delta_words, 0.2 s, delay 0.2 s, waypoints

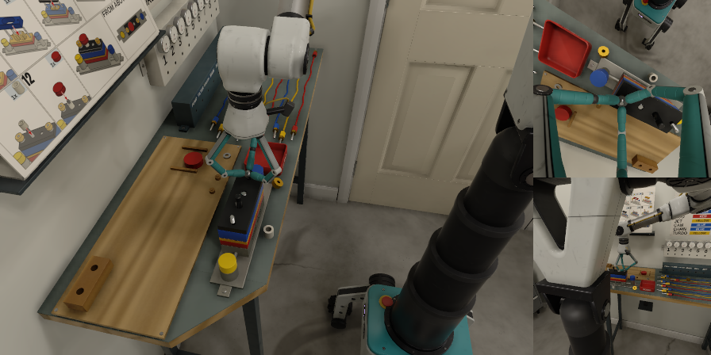R -54 578 549, -3 100 0, -22 -1 -98, 13, tips 0 -12 166, 12 6 167, -11 6 166. Base. Camera 663, -2 72 69, 100 3 0

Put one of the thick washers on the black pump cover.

R down 11 tipaway 0 close 13t500503498i497498498m503497499 B500500500
